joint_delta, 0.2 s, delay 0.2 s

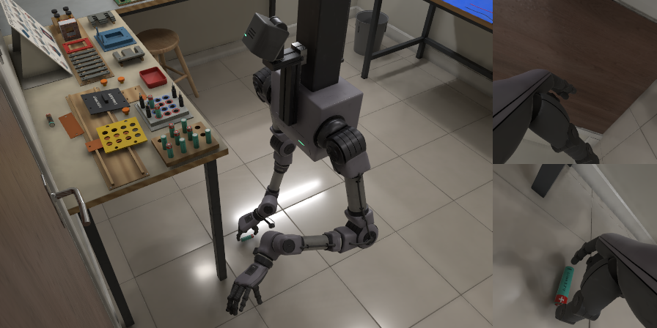R joints -17 -2 35 -140 -25 146, 178 -189 28, -1 -14 -99, 98 -22 2, 48, tips 15 3 124, 24 89 125, 5 44 74, -11 40 66, -27 38 60. L joints -10 20 122 159 57 -169, 480 332 446, 34 53 -78, -92 2 -39, 96, tips 15 12 123, 26 -105 124, 5 -106 125, -16 -106 122, -40 -102 103. Torso joints 25. Base. Camera 830 989 1778, -36 -63 -69, -86 51 -2

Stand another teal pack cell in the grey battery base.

R534505433458478551499t500501500i500500500m500500500r500500500l500500500 L499501501500500501500 B500500500
